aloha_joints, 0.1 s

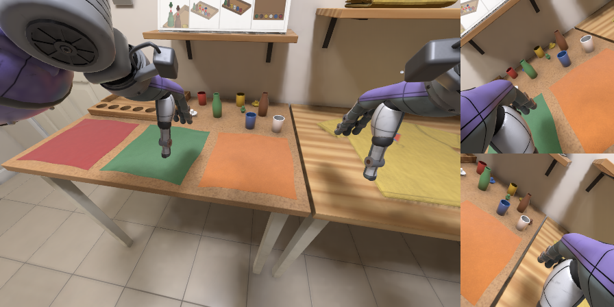R joints 132 60 -66 133 -105 97 -111, 465 -179 174, 0 0 -100, 100 0 0, 96, tips 15 -12 123, 21 106 124, 4 106 125, -13 107 122. L joints 128 56 -65 131 71 -98 70, 479 162 163, 0 0 -100, -100 0 0, 96, tips 15 12 123, 21 -106 124, 4 -106 125, -13 -107 122. Torso joints 253. Base. Head 8 42. Camera 213 12 362, 74 10 -67, 14 -99 0
[2.234, 0.973, -1.138, 2.288, 1.248, -1.713, 1.216, 1.00, 0.015, 0.012, 0.123, 0.021, -0.106, 0.124, 0.004, -0.106, 0.125, -0.013, -0.107, 0.122, 2.296, 1.052, -1.153, 2.321, -1.825, 1.692, -1.945, 1.00, 0.015, -0.012, 0.123, 0.021, 0.106, 0.124, 0.004, 0.106, 0.125, -0.013, 0.107, 0.122, 0.253, 0.000, 0.000, 0.000, 0.139, 0.734]

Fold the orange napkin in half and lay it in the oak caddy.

[2.236, 0.975, -1.136, 2.294, 1.251, -1.715, 1.220, 1.00, 0.015, 0.012, 0.123, 0.021, -0.106, 0.124, 0.004, -0.106, 0.125, -0.013, -0.107, 0.122, 2.299, 1.054, -1.151, 2.327, -1.821, 1.695, -1.942, 1.00, 0.015, -0.012, 0.123, 0.021, 0.106, 0.124, 0.004, 0.106, 0.125, -0.013, 0.107, 0.122, 0.253, 0.052, 0.000, 0.000, 0.139, 0.734]
